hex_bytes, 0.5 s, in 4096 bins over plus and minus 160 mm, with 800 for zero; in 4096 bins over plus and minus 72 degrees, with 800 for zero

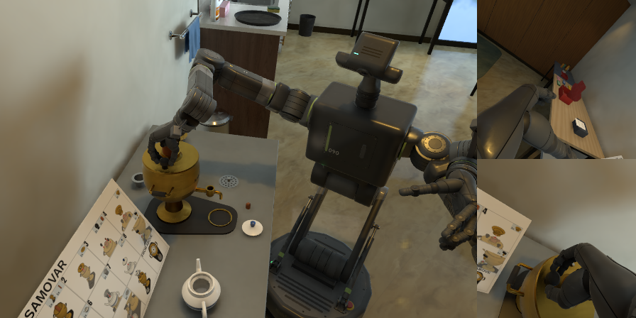R -179 637 832, 0 100 0, -95 0 30, 25, tips 17 27 124, 24 68 125, 5 68 125, -10 42 56, -22 42 51. L 378 456 472, -94 24 -26, -27 1 96, 96, tips 15 12 123, 21 -106 124, 4 -106 125, -13 -107 122, -28 -104 102. Base. Camera 921, 4 60 80, 100 -6 0

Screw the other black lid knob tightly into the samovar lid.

8018078027FD805194AA17F67DF8008008238018008237FE8077DF8558087D983280180280A800800800000800800800800800800800800800800800800800800800800800800
